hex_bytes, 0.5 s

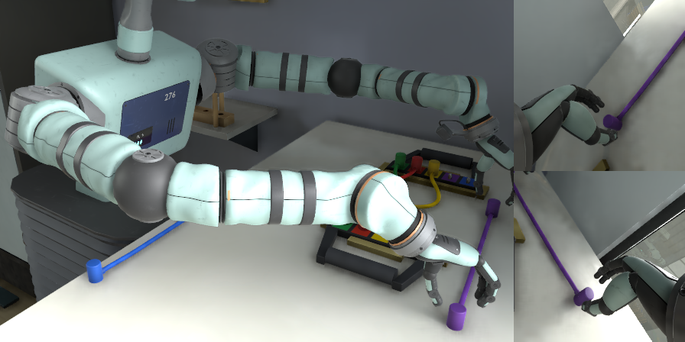R 280 467 571, 21 98 -4, 96 -21 -18, 43, tips 12 11 105, 20 67 105, 5 67 106. L 461 469 880, 0 100 0, -76 0 64, 44, tips 13 -11 104, 20 -67 105, 5 -68 105. Base. Camera 516, 0 43 90, 100 0 0

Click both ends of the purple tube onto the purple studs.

8037D28E8800800800F5E8148E57D07ED75B7EA8067527DE7FD7FA8E9800800800D0C80179780280188080380687B803800800800
